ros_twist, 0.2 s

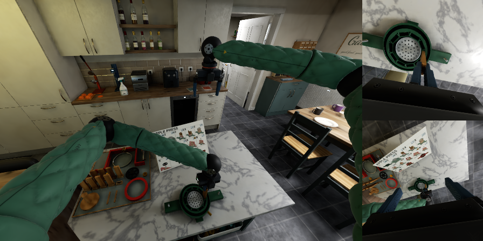R 760 -209 571, 0 0 -100, 0 -100 0, 110. L 489 -183 141, 0 0 -100, 12 -99 0, 9. Base. Camera 154 -14 824, 82 -8 -56, -10 -99 0

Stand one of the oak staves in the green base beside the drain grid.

right_twist: {linear: {x: 0.000, y: 0.000, z: 0.000}, angular: {x: 0.00, y: 0.00, z: 0.00}}
right_gripper: {position: 0.110}
left_twist: {linear: {x: -0.002, y: -0.002, z: 0.003}, angular: {x: 0.00, y: 0.01, z: 0.00}}
left_gripper: {position: 0.026}
cmd_vel: {linear: {x: 0.000, y: 0.000}, angular: {z: 0.00}}
